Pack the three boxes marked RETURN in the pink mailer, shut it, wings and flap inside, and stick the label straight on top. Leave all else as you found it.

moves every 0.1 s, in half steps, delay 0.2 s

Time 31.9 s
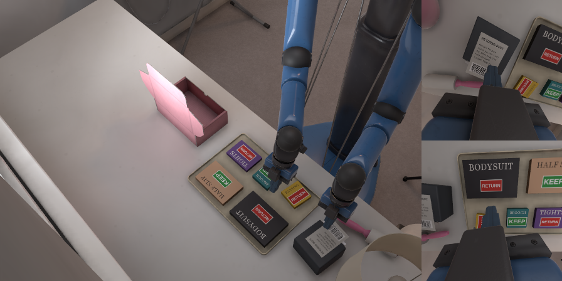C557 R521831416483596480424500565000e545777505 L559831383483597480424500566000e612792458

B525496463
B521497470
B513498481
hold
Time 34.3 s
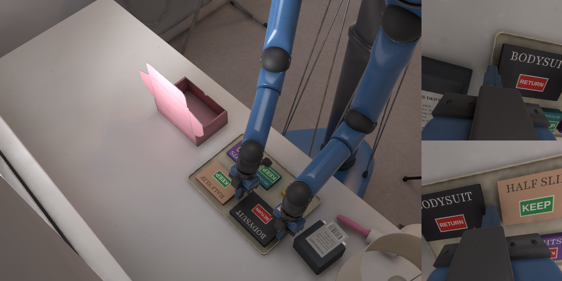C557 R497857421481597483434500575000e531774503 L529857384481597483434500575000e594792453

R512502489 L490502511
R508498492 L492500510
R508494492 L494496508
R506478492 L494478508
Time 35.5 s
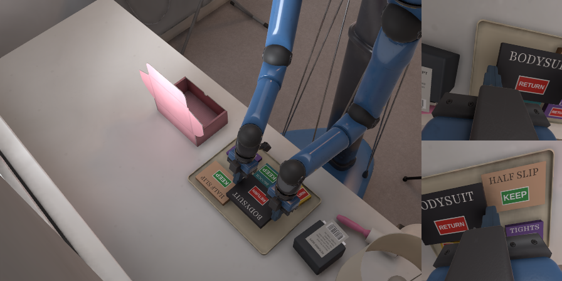C557 R494845436480597484434499575000e534785520 L525845402482597482433502574000e599794461

R490478583 L479478596
R490478583 L479478596
R488478583 L477478596
R483480582498498499500 L473480597
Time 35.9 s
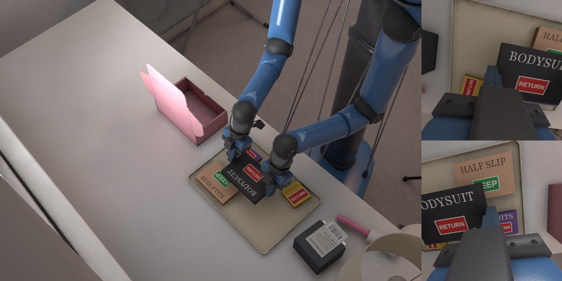C557 R491841455480597484434499575000e538791536 L522841421482597481433502574000e604794466

R479482581 L468482595
R472484579 L461484592
R466486579 L454486590
R459490574 L445490586
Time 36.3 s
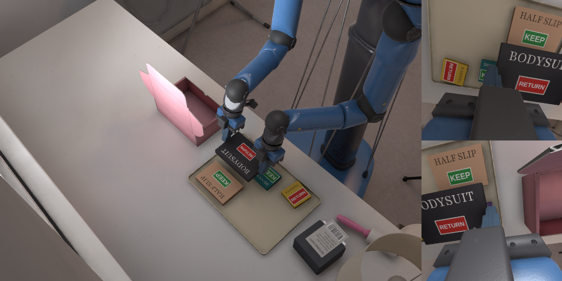C557 R485837474480597483433499575000e542794549 L516837440482597481432502574000e604794466

R451494570 L440492583
R447496567 L435494580
R446496565 L433494578
R444498565 L431494577
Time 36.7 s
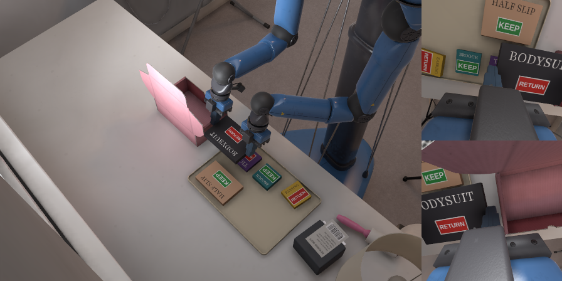C557 R473836491480597483433499575000e543794553 L504836457482597481432502574000e594793467

R444498565 L431494577
R444498565 L433494578
R444496563 L433494578
R444498565 L431494577
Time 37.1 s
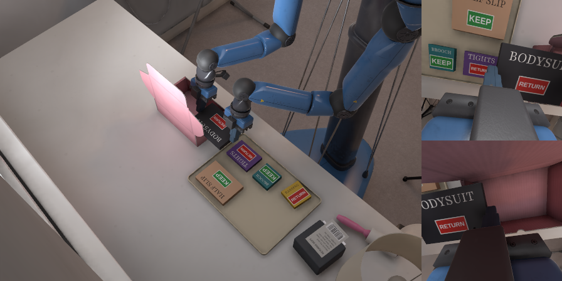C557 R460836506480597483433499575000e541794554 L491836472482597481433502574000e580790471

R444498565 L431494577
R444498565 L431494579
R446498563 L432494577
R452500557 L439494569
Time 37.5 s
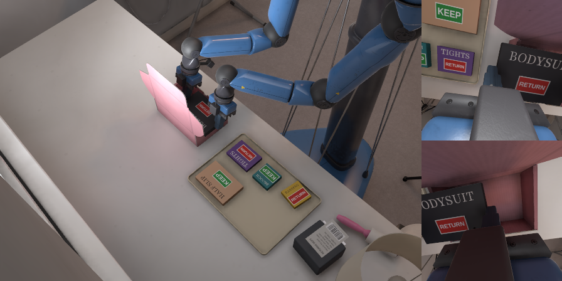C557 R446836521480597483433499575000e533793553 L477837487482597481433502574000e565784478

R460500547 L449492560
R479498524 L468492539
R499498504
hold
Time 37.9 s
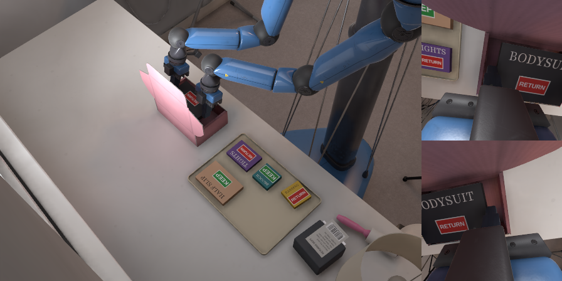C557 R436836532480597483433499575000e526791554 L467837497482597481433502574000e554776484

hold
hold
hold
R505504495 L494498508
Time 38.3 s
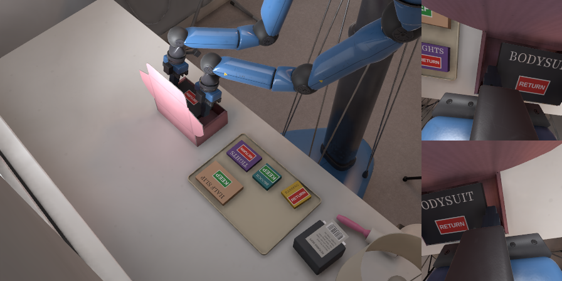C557 R437836532480597484433499575000e527792554 L468836497482597482433501574000e554776484

R509524496 L496518507
R515546494 L500542506
R513560495 L500556506
R509564496 L496560507
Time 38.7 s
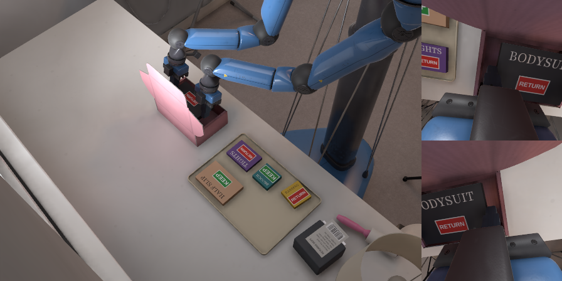C557 R437841532480597484434499575000e528792554 L468842497482597482433502574000e554776484

R509562496 L494556508
R507556496 L493548506
R507544494 L493536506
R507530496 L493524506501502504500
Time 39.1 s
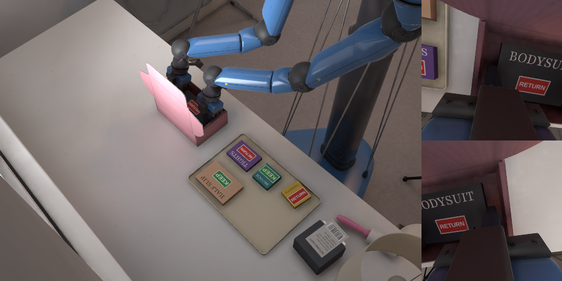C557 R437854532480596483433499575000e528792555 L468855497482597482433502574000e551774485

R502514501 L498510500
R500500506 L503494497
R500470508500500498500 L508468498
R504440507 L509440502
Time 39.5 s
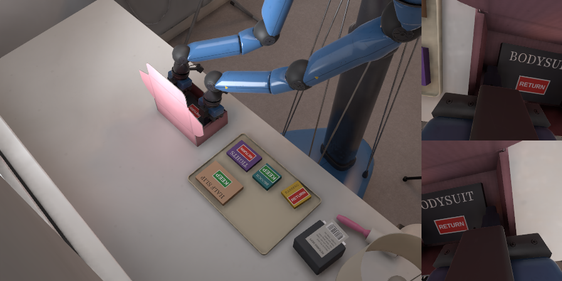C557 R437858533480597483433500574000e527792555 L469858497481596482433501575000e551774484

R508420506 L508422506
R512416505 L511416503500502500500
R523426492502490500500 L526424487500512498500
R536442472504478499500 L545442466499524494500
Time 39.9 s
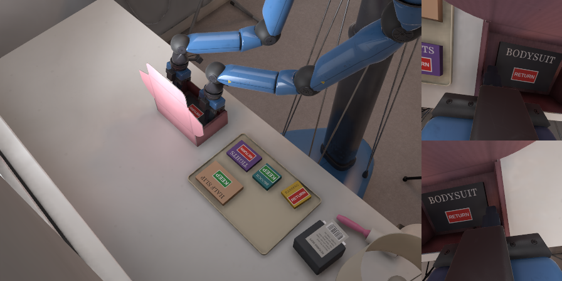C557 R439843534480597483433500575000e529792555 L470843498480596483434500575000e558779483

R551466450506464499500 L565468438498538492500
R566488434508454498500 L581490418500550490500
R570498427510450500500 L588500408499556488500
R570500425510448500500 L588502408497558488500
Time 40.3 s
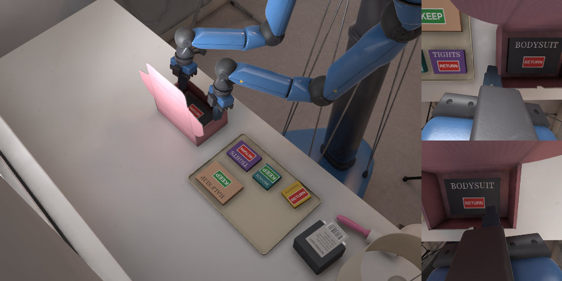C557 R449835524485597483417497555000e534793554 L484835486481597488457503590000e572787475

R570502427510448498500 L589504410498558490500
R569504429508450498540 L587506412498556490540
R568508427508450498540 L589510410497556488540
R567512428508450500540 L587512410497556488540
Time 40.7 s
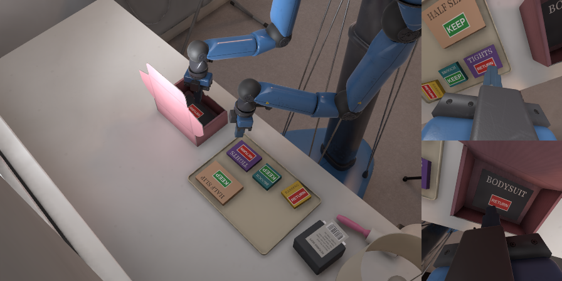C557 R465835508492599486402495519000e539794553 L503835467484599495499505600000e591793467

R565516428508450500540 L589516410498556490540
R564518426508450498540 L589520410498556490540
R564520426508450498540 L587524410497556488540
R562522427508450498540 L587526410497556488540
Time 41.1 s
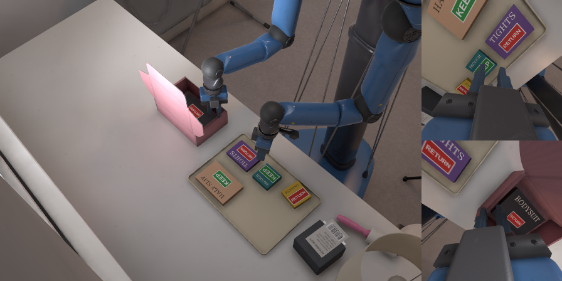C557 R480838492497600491402495480035e540794550 L523838447490599499541505591044e605794467

R563524429510450498540 L587526410498556490531
R559524430508452498530 L586524415498554490500
R549520440506460499500 L573520428496544491500
R538512455504470499500 L554516445496534493500
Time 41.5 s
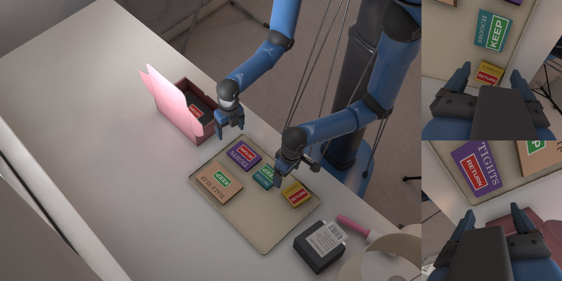C557 R494844476500600498417499445093e539793544 L542843428497600501575502566089e611794470

R521506476502484500500 L529510468497520495500
L510504489
hold
L500500500500498500500
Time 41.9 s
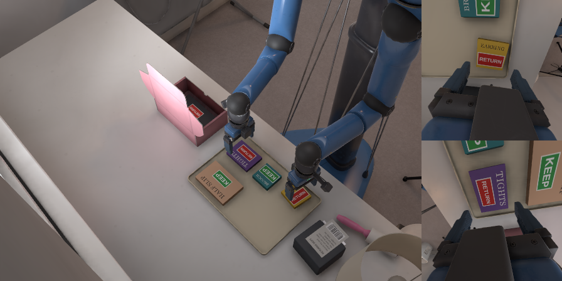C557 R499846470500600500426500433094e538792540 L549846421500600500585500553089e611794471

hold
hold
R496524501 L497518497500498500500
R492546500500502500500 L494538493500496500500
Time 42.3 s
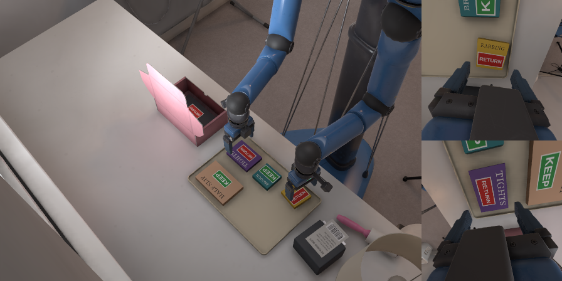C557 R499846470500600500425500433094e538792540 L549846421500600500585500553089e611794471

R494552500 L495546495
R498548500 L498544499
R500540500 L500536500
R500530500 L500526500
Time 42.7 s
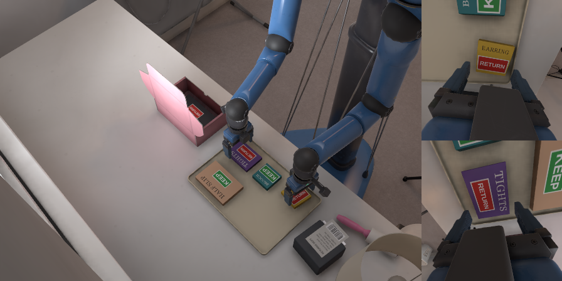C557 R498856470500600500425500434094e538792539 L548855420500600500584500555089e610794470

R500514500 L490514492
L481506488
R500500500 L485506491
R500500500500500500482 L493510496500500500482
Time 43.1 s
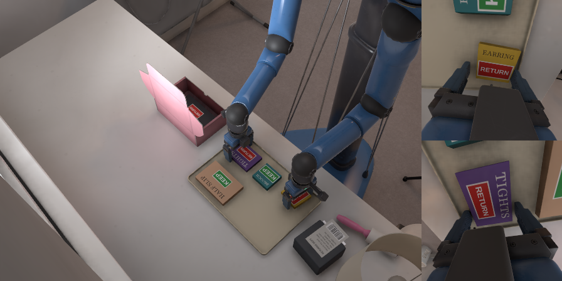C557 R498860470500600500425500434094e537792539 L546859418500600500584500555089e608794468

L500508498
hold
hold
hold
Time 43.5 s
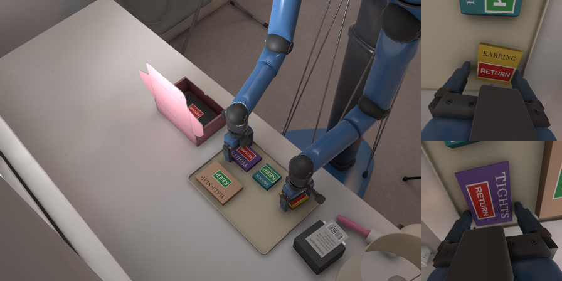C557 R498860470500600500425500434094e538792539 L545860418500600500584500555084e607794468

hold
R500496500 L500494502
R500470500 L500470502
R500440502 L498442500
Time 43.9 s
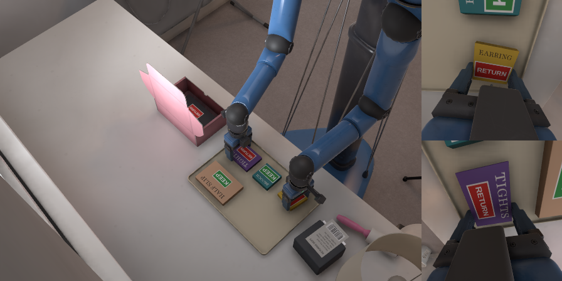C557 R498860470500600500425500434078e538792539 L546860418500600500584500555074e608794468

R499422502 L495422503
R497420503500502500500 L484418512
R491436506500506500500 L457436533
R484458510502510500500 L431458552
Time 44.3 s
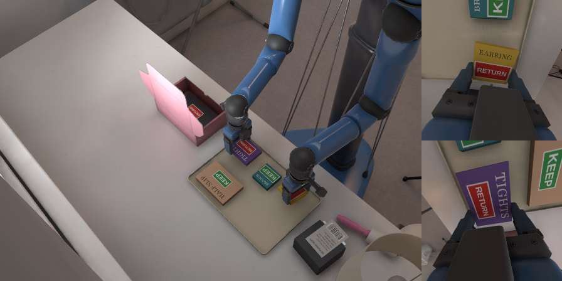C557 R497845471500600500424500435078e538792540 L544845419500600500584500555074e607794468

R479478514502512500500 L413476563500502500500
R477490514500512500500 L404490569500504500500
R477494516500512500500 L402496572
R479494515500512500500 L406496571502502500500
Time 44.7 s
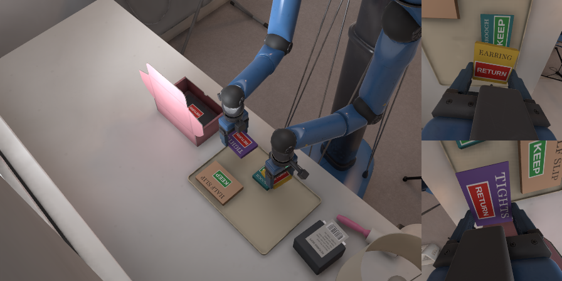C557 R493839473500600500419500441078e537792540 L526839432500600499585500553074e598794463

R483494513500510500500 L422496559502502501500
R488496509500508500500 L439496544
L467498525
hold
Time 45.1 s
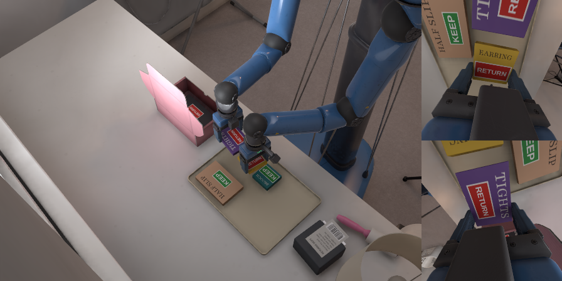C557 R489838476500600500415500448078e536792540 L509838445500600500585500553074e586792462

L500500500
hold
hold
B499496502
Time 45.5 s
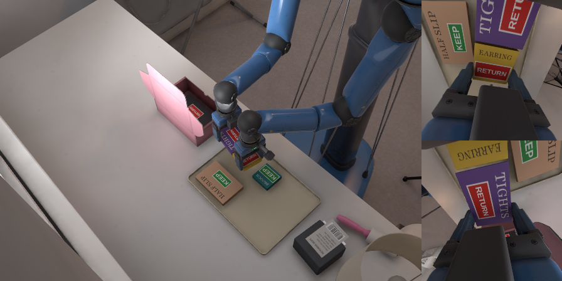C557 R489838476500600500415500448078e536792540 L507838446500600500585500552074e585792462

B496488505
R499498502 B492479510
B489471513
B487464516
